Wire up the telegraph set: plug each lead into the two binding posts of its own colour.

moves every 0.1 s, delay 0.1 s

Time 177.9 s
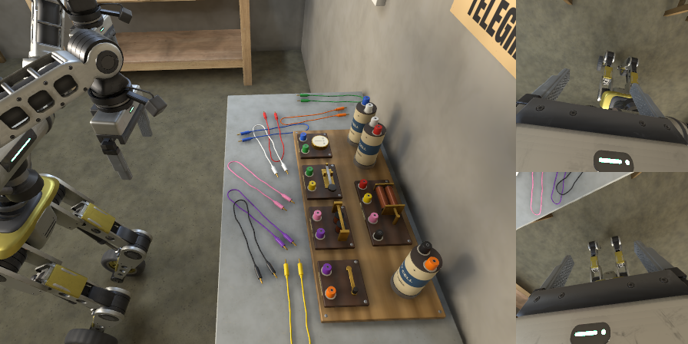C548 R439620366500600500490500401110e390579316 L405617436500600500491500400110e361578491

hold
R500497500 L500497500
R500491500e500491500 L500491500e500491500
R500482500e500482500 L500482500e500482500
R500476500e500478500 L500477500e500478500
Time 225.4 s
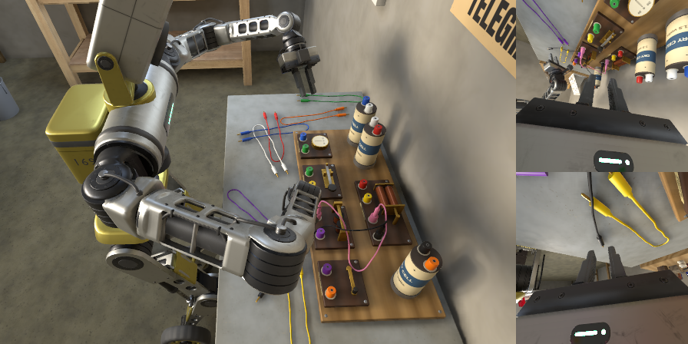C548 R508698339467582453581500442024e506615307 L537650458529567431592500539023e456634518

R489518488
R488519487500498500500
R490518489e494516489
R493516492e494518490
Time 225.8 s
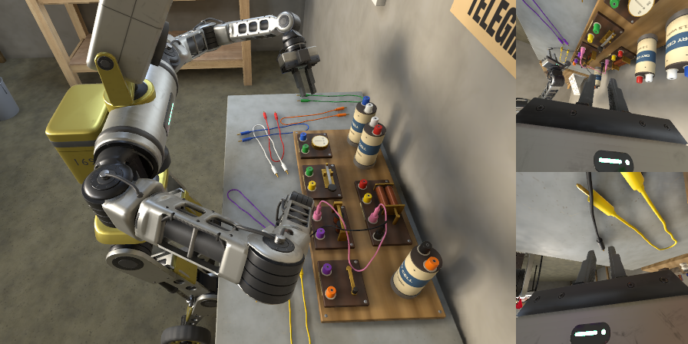C548 R503706334467582453583500444024e504620303 L537650458529567432592500539023e456634518

R496513494
R498510497 L500500500
R499507499 L500501500
hold
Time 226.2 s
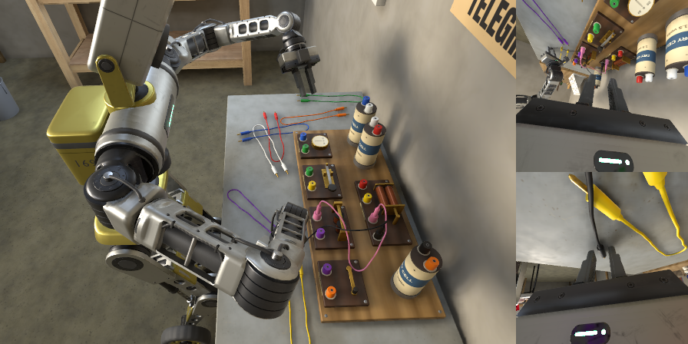C548 R502711332467582453583500444024e504624302 L537650458529567432592500539023e456635518

hold
R500501500500500500476
hold
hold
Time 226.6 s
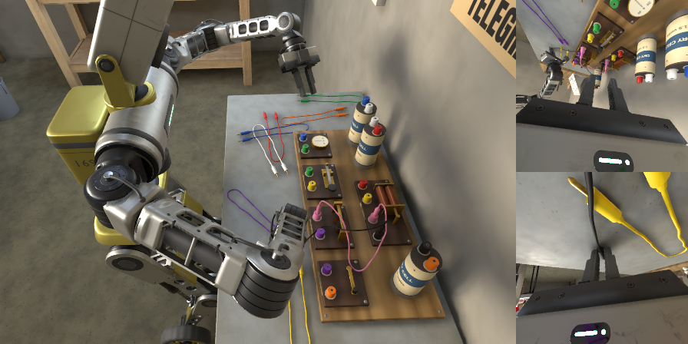C548 R502711332467582452583500444011e504624302 L537650458529567432592500539023e457635517

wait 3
R502490500
R505478500501500498500
R516467502505503492500
R528461503510507485500
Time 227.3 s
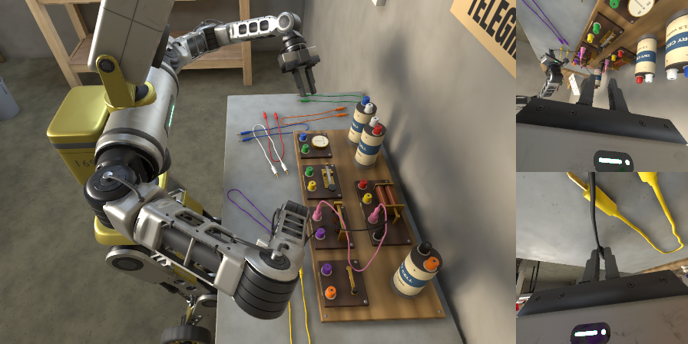C548 R504705332470583454582499443011e502618298 L538650458529567432592500539023e457635517

R541460504514510480500
R550462504516511477500
R555464505516510476500
R557465505515510477500e484487485
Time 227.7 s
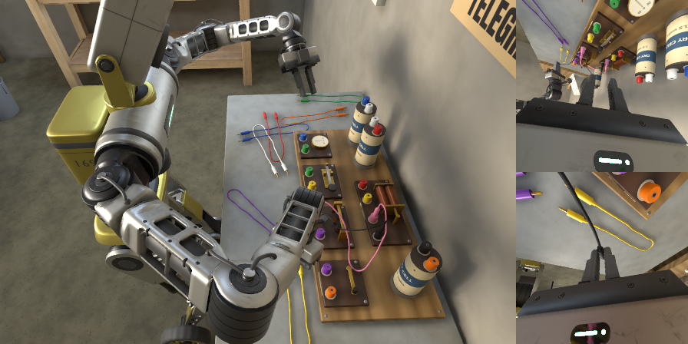C548 R523688334493597477571489430011e492609287 L538650458529567431592500539023e457635517

R558466505515510477500e488489490
R557466505515510477500
R557466505515510477500
R557466505515510478500
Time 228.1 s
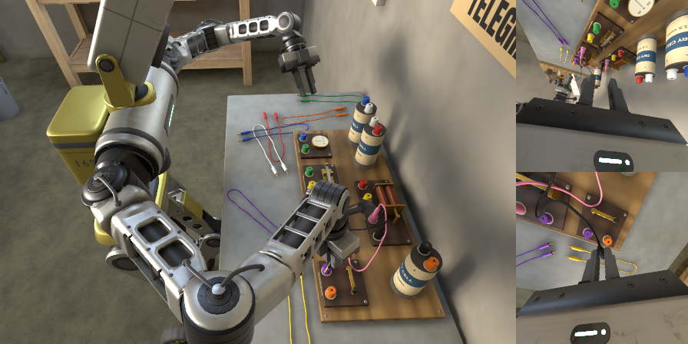C548 R548673336525597498554484417011e488606283 L538650458529567432592500539023e457635517

R557466505515510478500
R556466505515510477500
R556467505515510476500
R554470505515510477500e506503505
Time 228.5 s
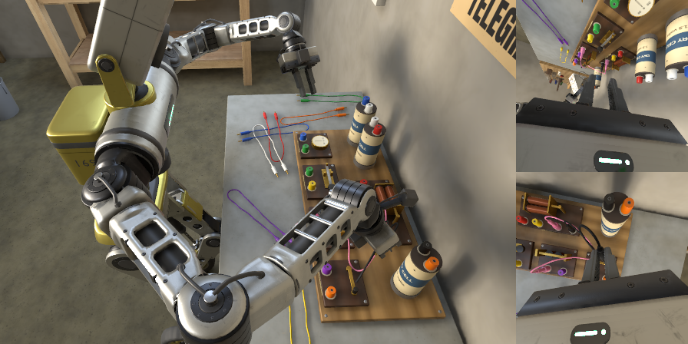C548 R573657338556582512536489407011e489607284 L537650458529567432592500539023e456635517

R545481505514509480500e507505506
R534492504512507483500
R522506502507505490500
R512514502502502496500
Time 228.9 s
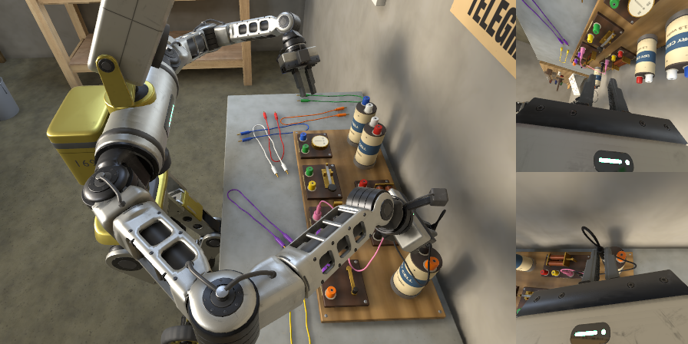C548 R591650340578560518522500403010e492611286 L538650458529567432592500539023e457635518

R505512502
R501505501500500500500
R499501499
hold
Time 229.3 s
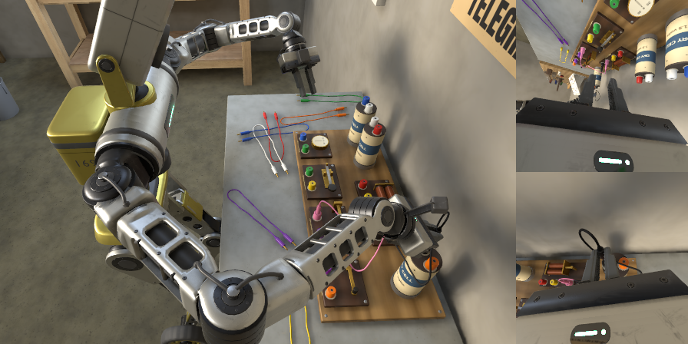C548 R593654340579558517521500402010e493612287 L538650458529567432592500539023e457635517

hold
hold
R500503500
R500505500
R500506500
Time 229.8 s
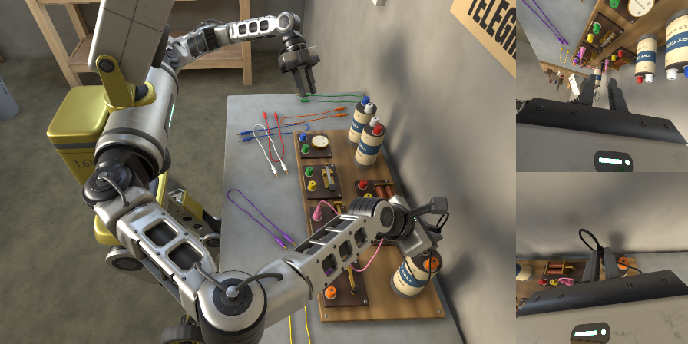C548 R593655340579559517521500402010e493613287 L538650458529567432592500539023e457635517

R500505500
R500505500
R500505500
R500504500
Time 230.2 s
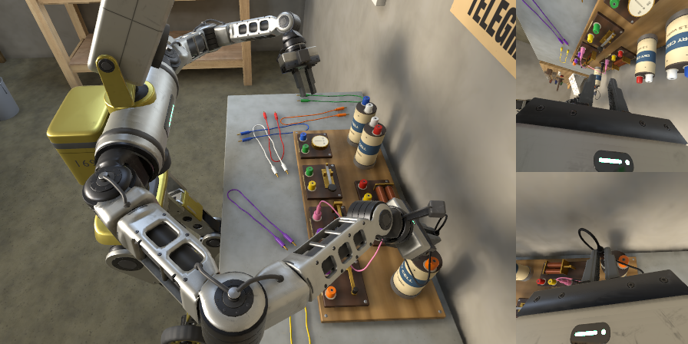C548 R593657340579559517521500402010e493614287 L538650458529567432592500539023e457635517

R500504500
hold
hold
R500507500
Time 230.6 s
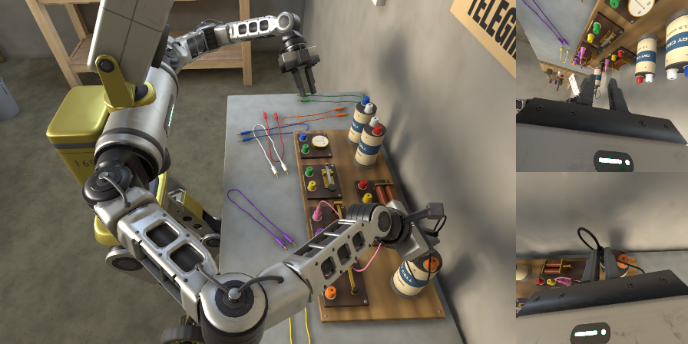C548 R593658340579558517521500402010e493614287 L537650458529567432592500539023e457635517

R500511500
R500515500500500502500
R500516500
R499520499499500503500
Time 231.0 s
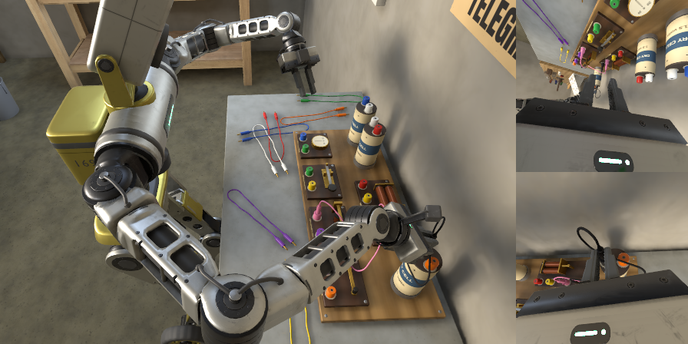C548 R593660340580558517521500402010e493615287 L537650458529567432592500539023e457635517

R499522499499500504500
R499523499
hold
hold
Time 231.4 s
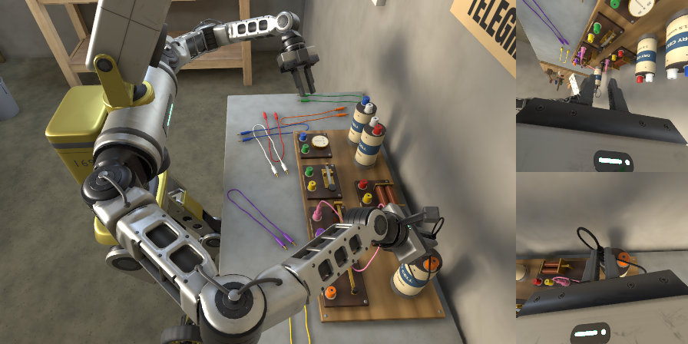C548 R592660340581557518522500402010e493616287 L537650458529567431592500539023e457635517

R500512500500500504500
R501502500500500503500
R501496500
R500491500
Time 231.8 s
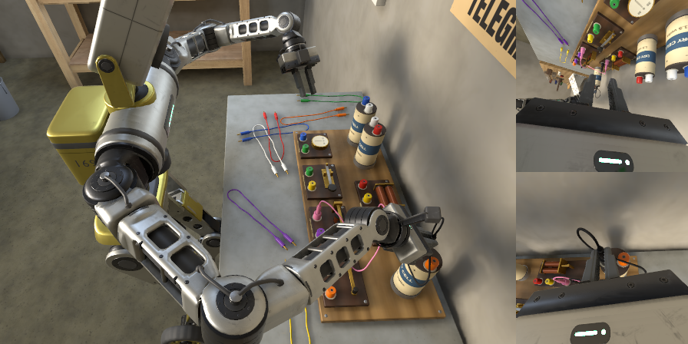C548 R593660340579559518522500402010e493615287 L538650458529567432592500539023e457635518

R500488500
R500483501
R500483500
R500493500
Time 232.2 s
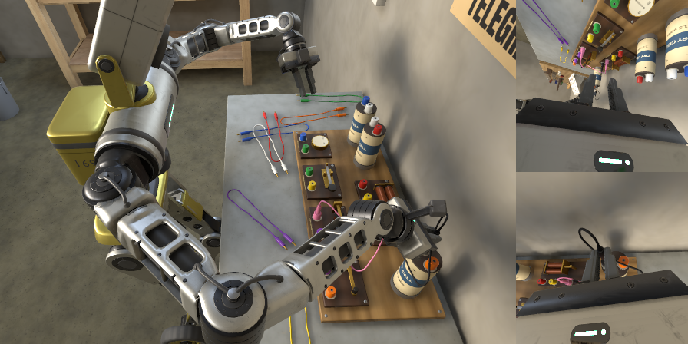C548 R592654340579559518522500402010e493613287 L537650458529567432592500539023e457635517

R500496500
R500497500500502500500
R500499500500513500500
R500501500500525500500
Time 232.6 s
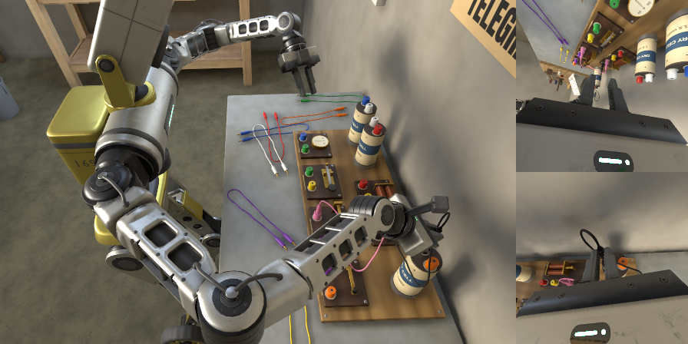C548 R593653340580559511514500401010e494613288 L537650458529567432592500539023e457635517

R500501501500530499500
R500500501500531499500e522497530
R500499500500531500500
R500499500500529500500
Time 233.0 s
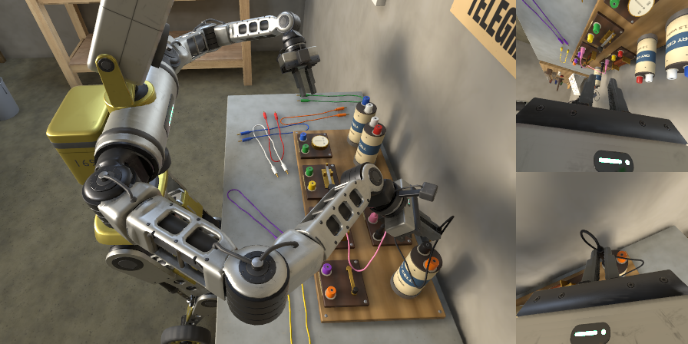C548 R593653340577558474468500405010e503612301 L538650458529567432592500539023e456634517

R499503500500518500500
R500504499
R500503498
hold
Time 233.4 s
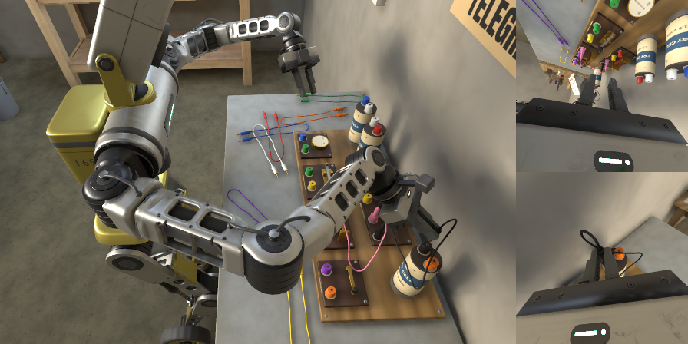C548 R593654340572558462454500411010e506613307 L537650458529567432592500539023e456634517

hold
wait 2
R499502500
R499504500
R499505500
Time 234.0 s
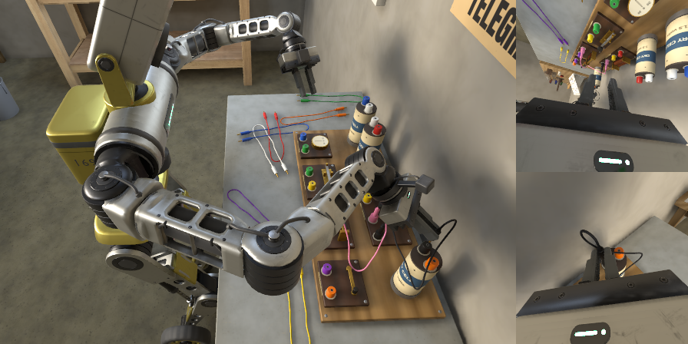C548 R592655340572558463454500411010e506613306 L538650458529567432592500539023e456634517

R500505500
R500505500
R500505500
R500504500
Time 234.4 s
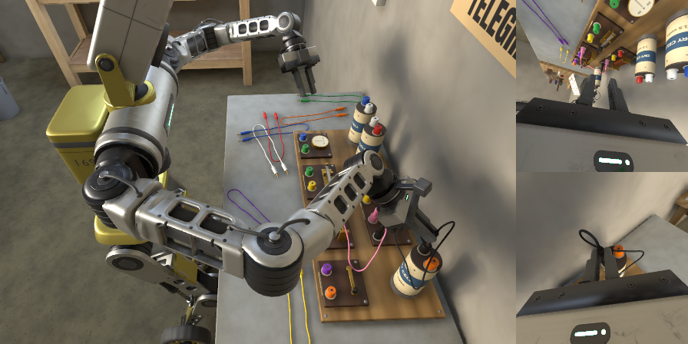C548 R592657340572558463454500411010e506614306 L538650458529567432592500539023e456634517

R500504500
hold
hold
hold
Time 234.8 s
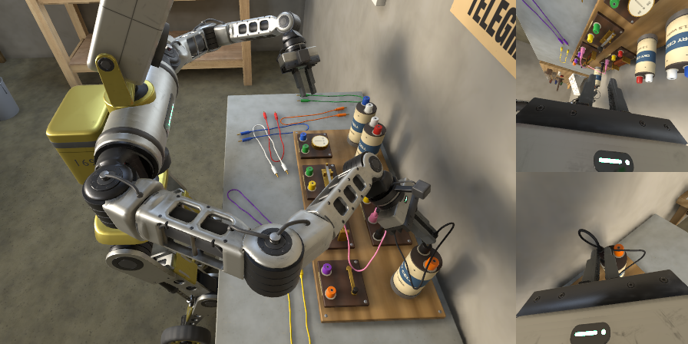C548 R592658340573558463454500411010e506614307 L537650458529567432592500539023e456634517

R499506500
R499510500
R499514500501500502500
R499514500501500503500
R498518500501500504500
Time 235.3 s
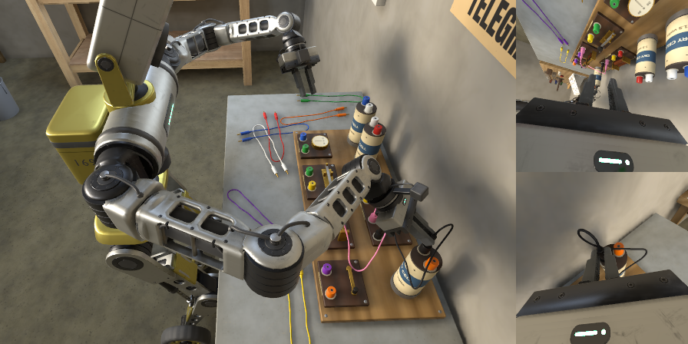C548 R592660340573557463454501411010e506616307 L537650458529567432592500539023e456634517

R498520499
R498518499
R498518499502500505500
hold
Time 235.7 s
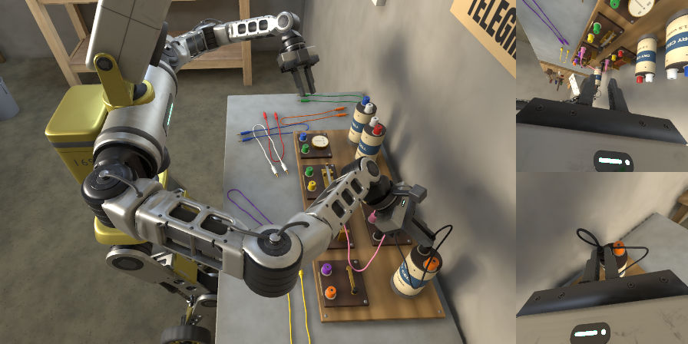C548 R592661340573557463454501411010e506616307 L537650458529567431592500539023e456634517

hold
R499511500501500504500
R499505500500500503500
R499501500
R499498501500500502500
hold
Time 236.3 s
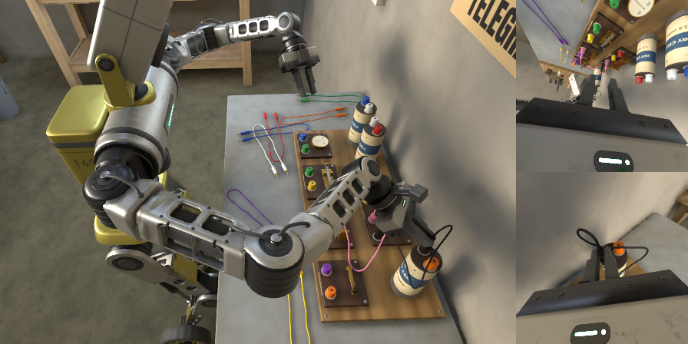C548 R592661340572558463454500411010e506616307 L538650458529567432592500539023e456634517

hold
R500500500500500500500
hold
hold
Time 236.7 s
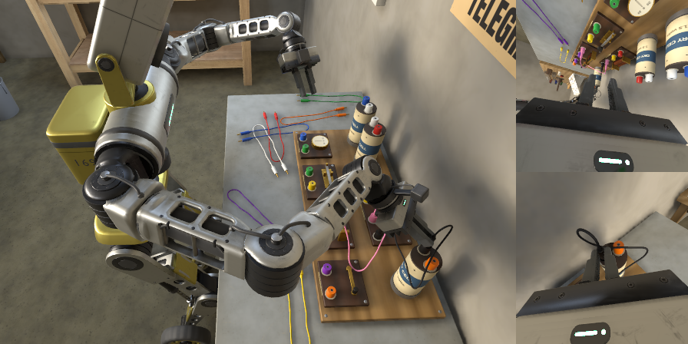C548 R592661340572558462454500411010e506616307 L538650458529567432592500539023e456634517

hold
R500500500500500500514
hold
hold
hold
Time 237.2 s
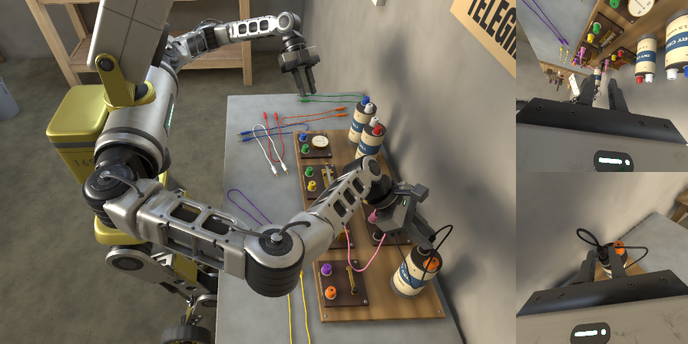C548 R592661340572558462454500411024e506616307 L538650458529567432592500539023e456634517

R497496501
R491488505
R485482508503504498500
R480485510509511493500
R477492511514518489500
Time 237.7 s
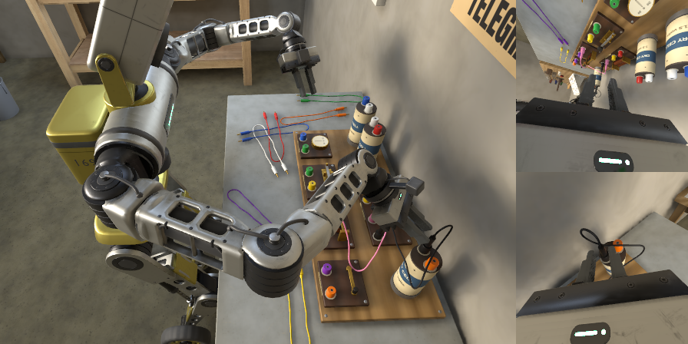C548 R588655342572558461450504414024e506613306 L537650458529567432592500539023e456634517

R476499512517522487500
R475504513519524486500
R475509513519524485500e506502514 Le500501500
R475511513519525485500e506493516
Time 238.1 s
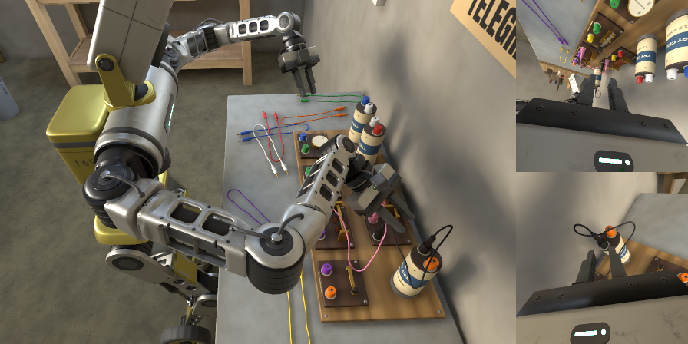C548 R577655348569555453429537440024e508616310 L538650458529567432592500539023e456634517

R475512513520525485500e507490518 Le501499500
R475514513519524485500e506491519
R476513512518522486500e505491518
R478512511517521487500e504490517
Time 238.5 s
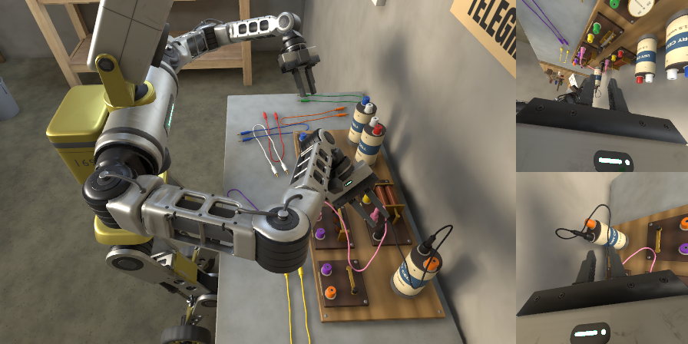C548 R566661353563555444426565481024e510612318 L538650458529567432592500539023e456634518

R479511510515519489500e504494518
R480511510514518489500e503494516
R480511510515518489500e502494514
R479511511515519489500e502494515
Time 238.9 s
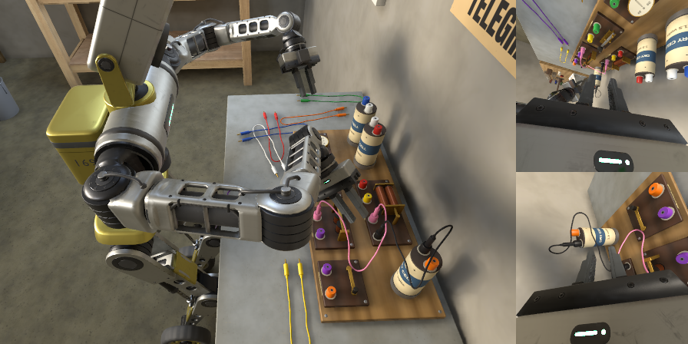C548 R556666358556557440439577517024e512609325 L538650458529567432592500539023e456634518

R478512511515519489500e502492518
R478512511516520488500e501489519
R477512512516521487500e500488518
R476513512517521487500e500492516
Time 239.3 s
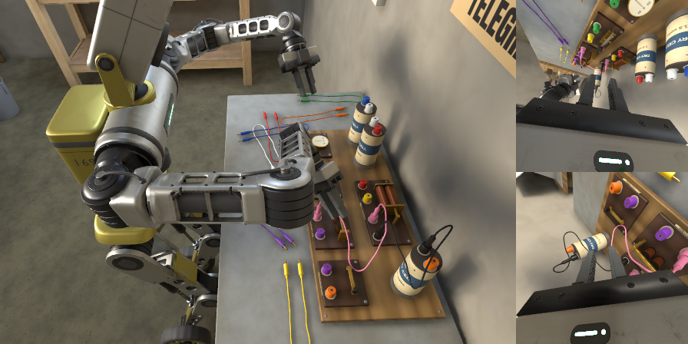C548 R547671363549562439463578550024e512605333 L537650458529567432592500539023e456634518

R476513512517521487500e500496512
R475513513518522487500e500499511
R474514513518523487500e501505507
R475513513518523486500e501506506
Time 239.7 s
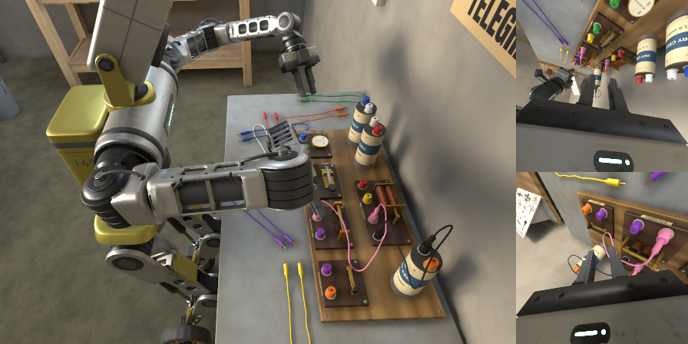C548 R536677368542569441498565576024e512605337 L538650458529567432592500539023e456634518

R476513512517522487500e500501508
R478513512517521487500
R478513512518522486500
R477515511518523486500
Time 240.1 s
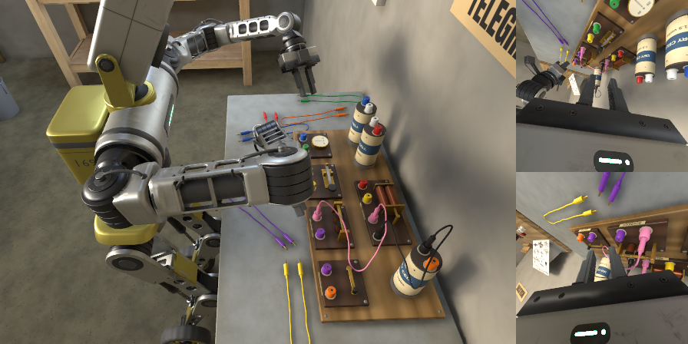C548 R525682374538576447536541584024e512607340 L537650458529567432592500539023e456634518

R478516510518523486500
R481517509517522487500
R485519507515519489500
R490521504511513492500
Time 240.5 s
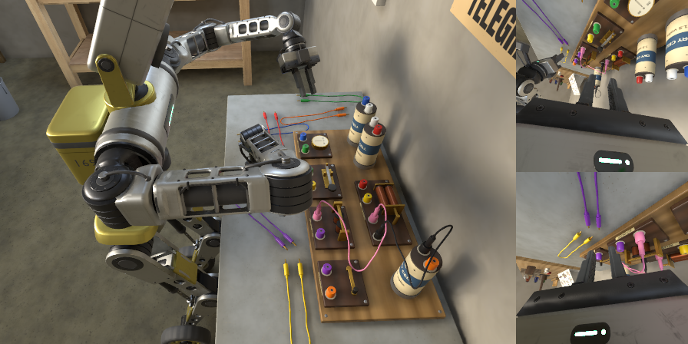C548 R516690378538581455568509573024e513615340 L538650458529567432592500539023e456634518

R496522500505507496500
R499519498
R500510498
hold
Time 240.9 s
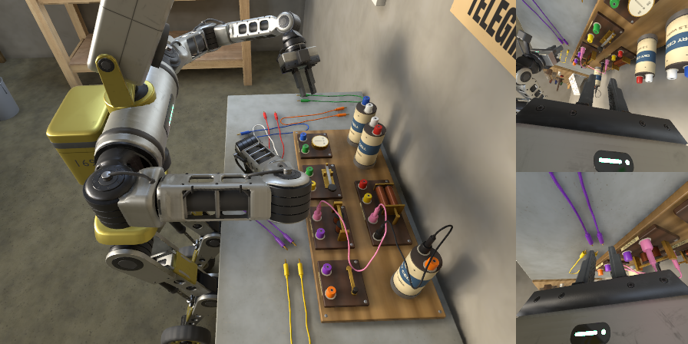C548 R515698378538582457574500567024e513620340 L538650458529567432592500539023e456634518

R500500500
hold
R502503498500500500496
R506510493
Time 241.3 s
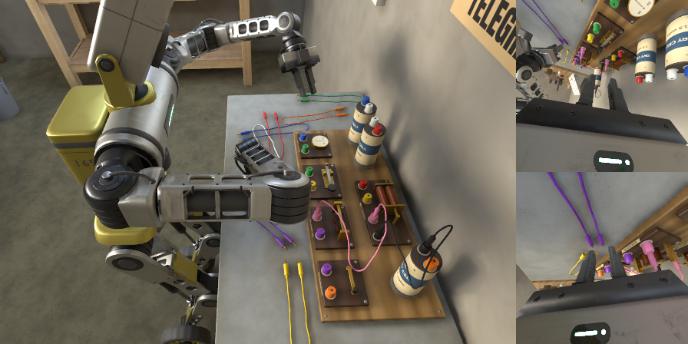C548 R515699378538582457574500567020e513621340 L538650458529567432592500539023e456634518

R509516489
R509519488
R509518489
R507517491
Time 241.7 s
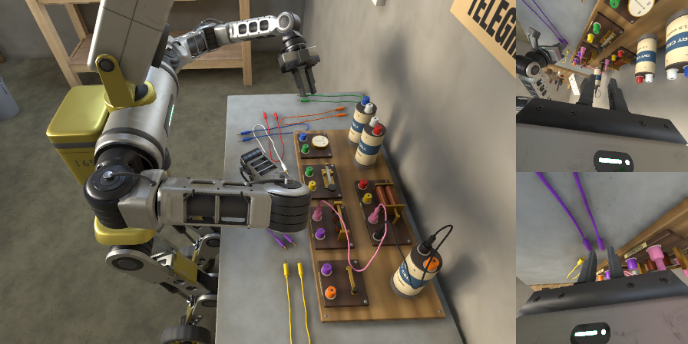C548 R519706373538582457574500567020e513624336 L538650458529567432592500539023e456634518

R505515494e498512494
R503511497e498513494
R501507499e498511496
hold
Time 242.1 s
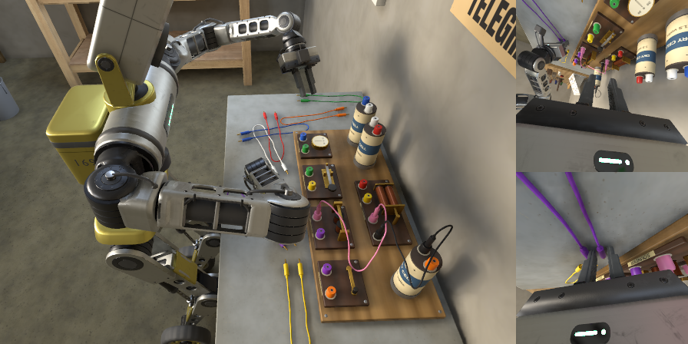C548 R520711371538582457574500567020e512629334 L537650458529567432592500539023e456634518

hold
hold
R500501500501500500480
hold
hold
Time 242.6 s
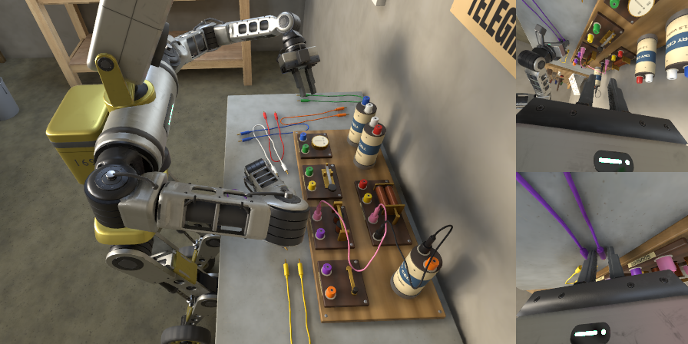C548 R520711371538582457574500567011e512629334 L537650458529567432592500539023e456634518

hold
hold
R501501500500500500500
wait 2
R501490500
R502478500503501500500
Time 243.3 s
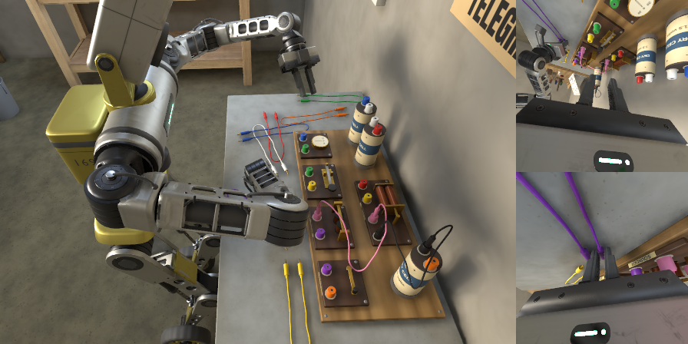C548 R520711371538582457575500567010e512628333 L537650458529567432592500539023e456634518

R504472500511508499500
R507472499519514499500
R509477499524518499500
R511483500527519499500e488492455
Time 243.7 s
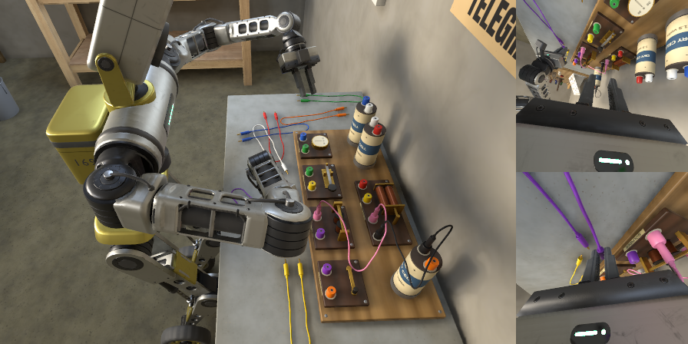C548 R523699371534589470583487554010e510622319 L538650458529567431592500539023e456634518

R512487500528520499500
R513487500528520498500
R512488500527519498500e473526455
R512489500526517499500e466547460
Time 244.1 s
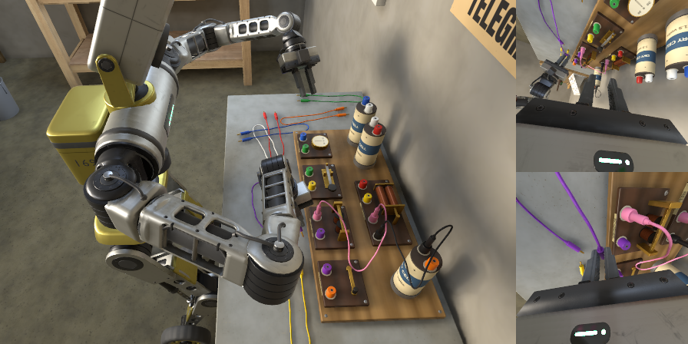C548 R528693371531595500594469517010e502626299 L538650458529567431592500539023e456634518

R512490498524517499500e463552469
R512490498523517498500e463550479
R512490499523516498500e463549488
R512490500523516498500e462549496
